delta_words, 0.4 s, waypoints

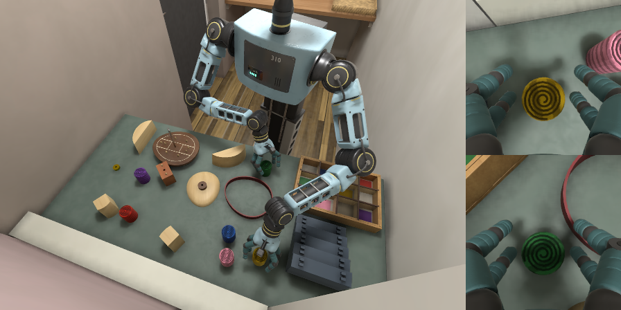R 129 859 531, 23 87 -44, -89 0 -46, 67, tips 19 -42 131, 19 42 131, -19 42 131, -19 -42 131. L 66 860 158, -25 86 -44, -87 0 49, 68, tips 19 42 131, 19 -42 131, -19 -42 131, -19 42 131. Base. Camera 1769, -2 82 57, 100 3 0

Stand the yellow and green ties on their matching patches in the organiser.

R down 2 tipaway 0 open 1t500500500i500499500m500500500r500500500 L down 2 tipaway 0t500500500i500500500m500500500r500500500 B500500500
